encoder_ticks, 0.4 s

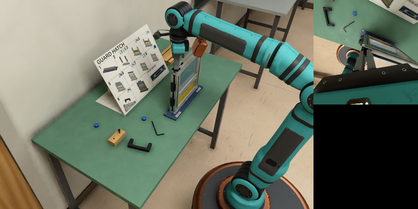R joints 4 -14 100 0 94 140, 505 -29 287, 0 0 -100, 59 -81 0, 8. Camera 17 824 977, 41 -60 -68, -82 -57 0
2090,1888,3186,2048,3115,3642,8

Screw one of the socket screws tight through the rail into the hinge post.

2091,1888,3187,2047,3115,3834,23
